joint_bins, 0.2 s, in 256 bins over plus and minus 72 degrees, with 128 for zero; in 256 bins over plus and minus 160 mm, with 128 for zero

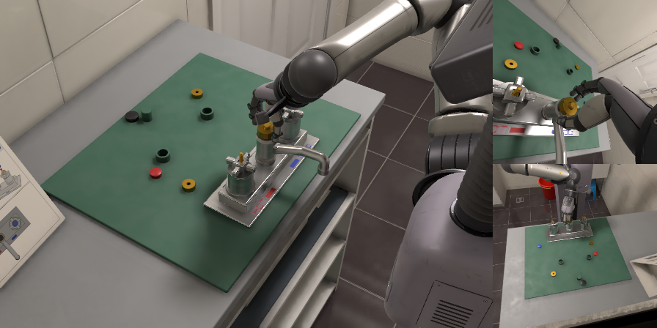R joints 155 60 47 135 -94 -91 103, 397 -195 122, 0 0 -100, 78 -63 0, 43, tips 13 11 104, 21 68 105, 5 67 105, -8 35 51. Torso joints 612. Camera 148 544 815, 26 -66 -71, -93 -37 1

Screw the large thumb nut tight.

126 149 133 129 127 141 80 139 127 128 128 127 127 128 128 128 128 128 128 129 128
